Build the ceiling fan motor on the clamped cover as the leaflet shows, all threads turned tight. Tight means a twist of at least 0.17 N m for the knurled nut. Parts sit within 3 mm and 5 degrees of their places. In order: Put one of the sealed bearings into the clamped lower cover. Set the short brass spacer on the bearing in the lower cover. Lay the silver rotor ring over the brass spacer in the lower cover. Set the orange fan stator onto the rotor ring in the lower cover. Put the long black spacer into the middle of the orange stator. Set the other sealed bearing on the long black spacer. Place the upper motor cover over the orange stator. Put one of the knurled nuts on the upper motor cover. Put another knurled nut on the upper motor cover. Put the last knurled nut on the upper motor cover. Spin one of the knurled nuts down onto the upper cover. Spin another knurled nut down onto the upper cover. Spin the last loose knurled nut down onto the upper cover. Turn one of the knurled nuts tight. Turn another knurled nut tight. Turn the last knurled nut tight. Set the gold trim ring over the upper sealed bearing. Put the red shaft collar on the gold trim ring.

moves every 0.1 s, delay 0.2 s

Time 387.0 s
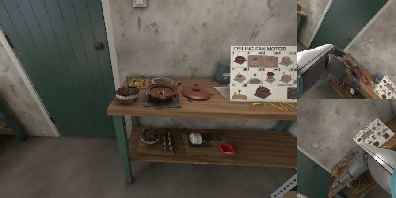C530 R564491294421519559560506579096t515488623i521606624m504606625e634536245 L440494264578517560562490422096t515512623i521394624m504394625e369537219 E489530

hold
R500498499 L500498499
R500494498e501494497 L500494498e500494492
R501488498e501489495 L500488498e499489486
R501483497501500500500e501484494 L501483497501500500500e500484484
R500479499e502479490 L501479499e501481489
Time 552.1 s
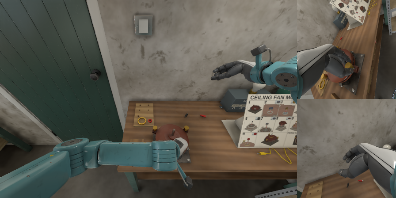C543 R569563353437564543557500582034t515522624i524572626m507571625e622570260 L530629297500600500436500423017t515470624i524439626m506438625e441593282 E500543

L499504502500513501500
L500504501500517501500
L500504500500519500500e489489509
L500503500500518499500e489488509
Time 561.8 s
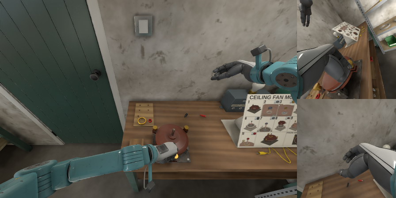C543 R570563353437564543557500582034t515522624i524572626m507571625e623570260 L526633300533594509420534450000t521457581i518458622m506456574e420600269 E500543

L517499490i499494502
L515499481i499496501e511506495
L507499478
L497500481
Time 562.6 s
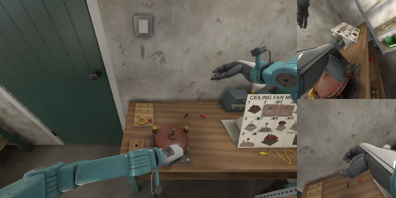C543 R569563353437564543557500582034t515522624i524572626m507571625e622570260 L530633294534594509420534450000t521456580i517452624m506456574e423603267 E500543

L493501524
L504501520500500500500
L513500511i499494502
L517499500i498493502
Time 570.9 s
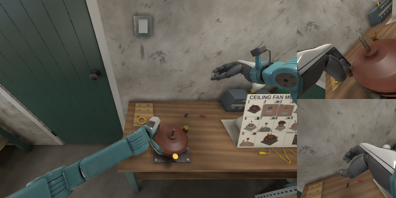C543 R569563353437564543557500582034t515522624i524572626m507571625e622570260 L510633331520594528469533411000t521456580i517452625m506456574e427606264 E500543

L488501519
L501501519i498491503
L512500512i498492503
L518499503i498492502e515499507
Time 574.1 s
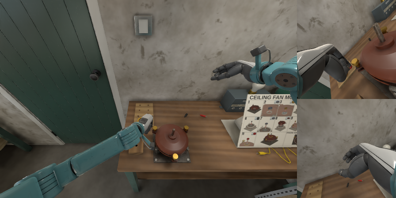C543 R570563353437564543557500582034t515522624i524572626m507571625e622570260 L502633337519594528470533410000t521456580i517451625m506456574e421604265 E500543

L521500501
L520500494
L516500487
L509500483i501503499
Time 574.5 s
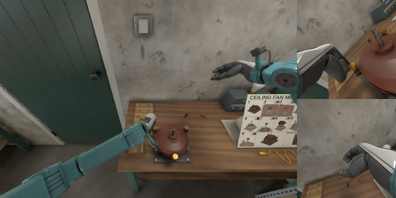C543 R570563353437564543557500582034t515522624i524572626m507571625e622570260 L507633338519594529471533410000t521456580i517450625m506456574e428604266 E500543

L498501484i501505498e494503494
L488501488i501506498e486501495
L481501497
L476501506
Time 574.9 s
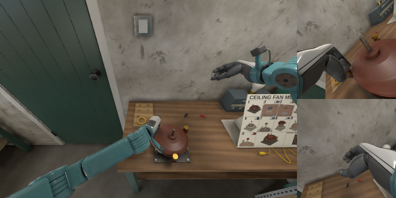C543 R569563353437564543557500582034t515522624i524572626m507571625e622570260 L510633333519594529470534411000t521456580i517451625m506456574e428606264 E500543

L477502515i499500500
L484501519i499497501
L492501515
Li500498501
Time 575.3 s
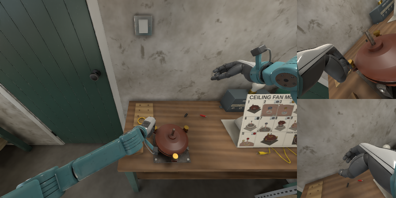C543 R570563353437564543557500582034t515522624i524572626m507571625e622570260 L503633334519594529470533411000t521457581i518458623m506456574e422604265 E500543

hold
hold
Li499498501
L504500501i499498501
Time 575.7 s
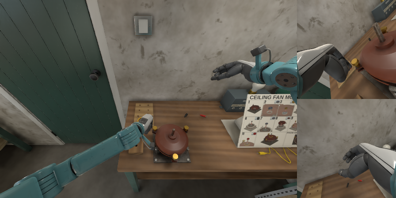C543 R570563353437564543557500582034t515522624i524572626m507571625e622570260 L501633337519594529470533410000t521457580i518455623m506456574e421604265 E500543

L512500504
L519500503i500498501
L521500498
L519500490
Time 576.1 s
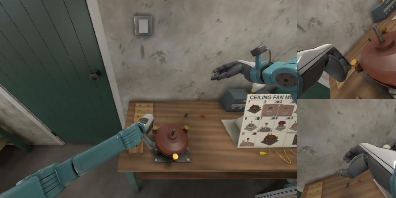C543 R570563353437564543557500582034t515522624i524572626m507571625e622570260 L504633338519594529470533410000t521456580i517453624m506456574e425604266 E500543

L513500485
L506500485i500504499
L502501491i500505498
hold
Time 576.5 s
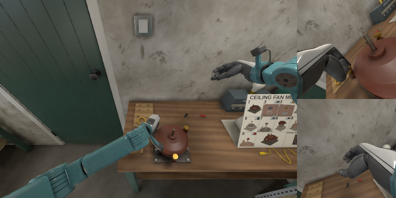C543 R569563353437564543557500582034t515522624i524572626m507571625e622570260 L511633334519594529470533411000t521456580i517449625m506456574e429606265 E500543

Li500504499
L499500500i500501500
L499499500
L502493500i500503499e500497506
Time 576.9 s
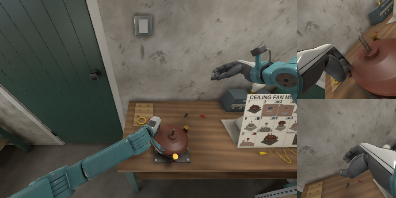C543 R569563353437564543557500582034t515522624i524572626m507571625e622570260 L511633333519594529470533411000t521456580i517453624m506456574e429606264 E500543

L506484500i500502499
L513472501500503500500
L519464503500505500500i500499500
L524460505500507500500
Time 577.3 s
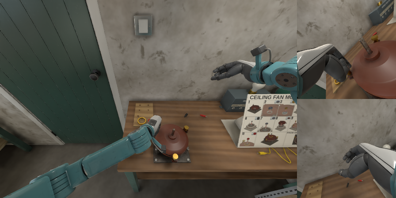C543 R570563353437564543557500582034t515522624i524572626m507571625e622570260 L512630333519594529470533410000t521456580i518455624m506456574e430605266 E500543

L529464506500509500500i499496502
L537477507500512500500
L543492508500514500500i500498501e525482520
L541512508500513500500i500499500
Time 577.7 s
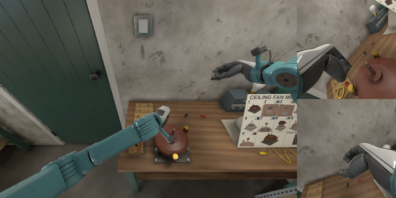C543 R570563353437564543557500582034t515522624i524572626m507571625e622570260 L524614335522594526460533415000t521456580i517454624m506456574e439598277 E500543

L535527508500512500500
L528536505500509499500e515492505
L521537503500507499500e510490508
L512533501e506492506
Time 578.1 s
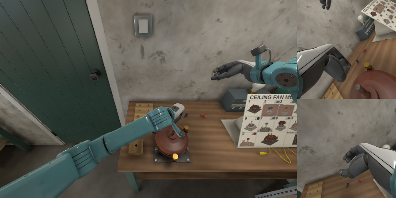C543 R569563353437564543557500582034t515522624i524572626m507571625e622570260 L540620338526594521445532423000t521456580i517452624m506456574e448593281 E500543

L505526500e503496503
L501514500e501498502
hold
hold
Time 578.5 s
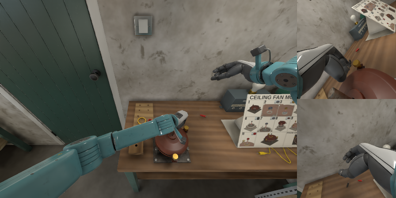C543 R569563353437564543557500582034t515522624i524572626m507571625e622571260 L545632339527594520442533426000t521456580i517452624m506456574e450591283 E500543

hold
hold
L509501498500501500500e507495502
L517501496e514491505
L520500492e515490505
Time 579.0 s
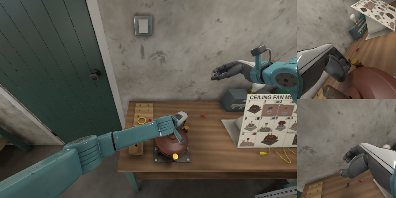C543 R569563353437564543557500582034t515522624i524572626m507571625e622570260 L545633339527594520442533426000t521456580i517452624m506456574e450591283 E500543

L519500486i499496501e512493503
L512500482i501504499e504496502
L502500482i501507498e496498503
L492500488i501508498e488500503
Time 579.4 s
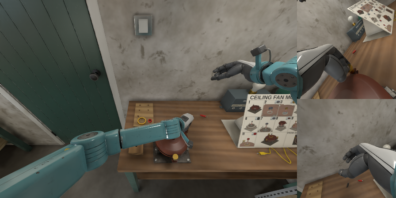C543 R569563353437564543557500582034t515522624i524572626m507571625e622570260 L553633334528594520441533426000t521456580i516446626m506456574e455587285 E500543

L485500495e483501502
L483501504i500502499
L481501514i500503499
L487501519500500500500i500501500
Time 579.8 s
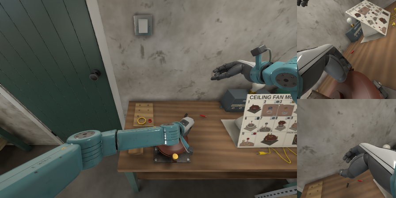C543 R569563353437564543557500582034t515522624i524572626m507571625e622571260 L550633331528594520441533427000t521456580i518454624m506456574e451587286 E500543

L497500519i499497501
L507500514i499494502
L515499506
L520499496i498491503
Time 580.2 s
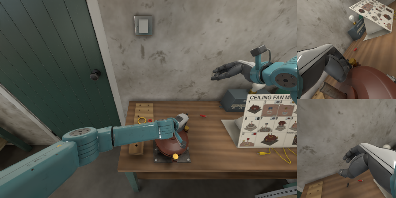C543 R570563353437564543557500582034t515522624i524572626m507571625e622570260 L546634337528594520441533426000t521457580i519460622m506456574e449586287 E500543

L522498487i498490504
L519499479i499494502
L507499479i500499500
L493500487i500500499e489504499
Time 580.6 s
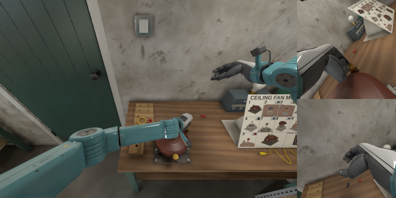C543 R569563353437564543557500582034t515522624i524572626m507571625e622570260 L552633335528594520441533427000t521456580i516446626m506456574e455586286 E500543

L485500496i500502500
L483501505i500504499
L480501513i500506499
L482501522i500505499
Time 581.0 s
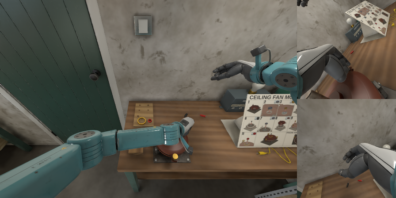C543 R569563353437564543557500582034t515522624i524572626m507571625e622571260 L550633330529594519440534427000t521456580i517446626m506456574e450587286 E500543

L485502528i500504499
L502501520i499498501
L515500509i499497501
L519499496i499497501
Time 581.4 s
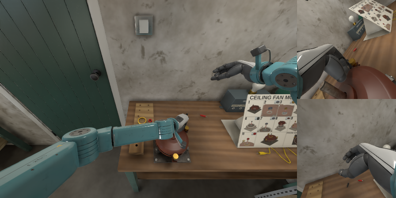C543 R570563353437564543557500582034t515522624i524572626m507571625e623570260 L547634337528594520441533426000t521456580i518456623m506456574e450585287 E500543

L521498486i499495501
L518499478i499497501
L508499477e499506496
L493500484e488505499
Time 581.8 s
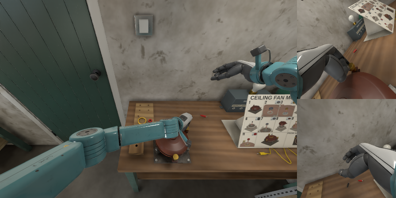C543 R569563353437564543557500582034t515522624i524572626m507571625e622570260 L553633335528594520441533426000t521456580i516447626m506456574e455586286 E500543

L484500494i500504499e483503501
L482501505e483500503
L482502514
L487502519i500498500
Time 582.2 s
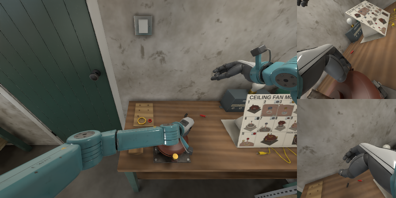C543 R569563353437564543557500582034t515522624i524572626m507571625e622571260 L549633331529594520441533427000t521456580i518456623m506456574e450587286 E500543

L497500519
L507500515i499495502
L515500506i498494503
L520499496i498493503
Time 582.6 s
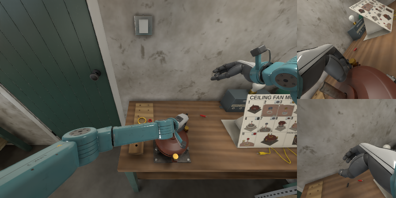C543 R570563353437564543557500582034t515522624i524572626m507571625e622570260 L546634338528594520441533426000t521456580i519460621m506456574e450585288 E500543

L522499487i498492503
L519499479i499496501
L507500478i500500499
L493500486i500501499
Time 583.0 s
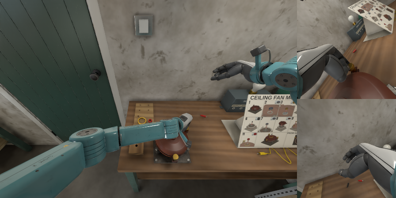C543 R569563353437564543557500582034t515522624i524572626m507571625e622570260 L552634336528594520441533426000t521456580i516446626m506456574e454585286 E500543

L485500495i500502499e484502502
L483501505i500505499e484498505
L481501515i501507498
L481501524i500506498
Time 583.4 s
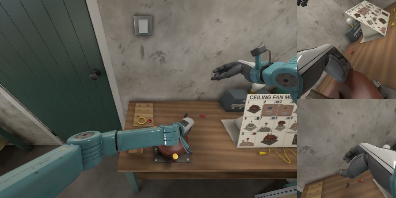C543 R569563353437564543557500582034t515522624i524572626m507571625e622571260 L550633330529594519440534427000t521456580i517449625m506456574e450587286 E500543

L488501525i500501500
L498500516i500501500
Li500501500
L500499500i500498501
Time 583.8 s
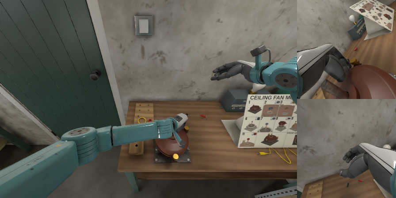C543 R570563353437564543557500582034t515522624i524572626m507571625e622570260 L545634338528594520441533426000t521456580i518457623m506456574e448586287 E500543

hold
Li499496502
L505500500
L513500499i499497501
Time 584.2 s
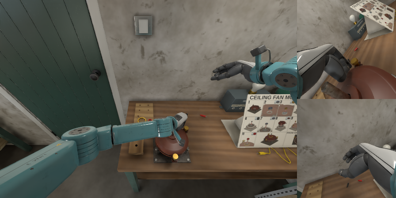C543 R569563353437564543557500582034t515522624i524572626m507571625e622570260 L545634338528594520441533426000t521456580i518455623m506456574e448585288 E500543

L519500496
L520500490i500499500
L518500483
L509500480i500503499
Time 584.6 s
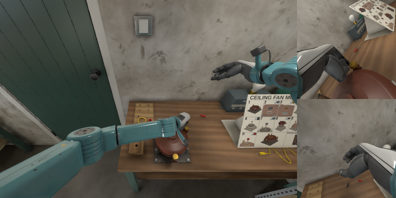C543 R570563353437564543557500582034t515522624i524572626m507571625e622570260 L550634337528594520441533426000t521456580i516447626m506456574e454585287 E500543

L498500483i501505499
L488500491i501504499e485503501
L483501500i501504499e483500504
L481501509i500504499e484498505
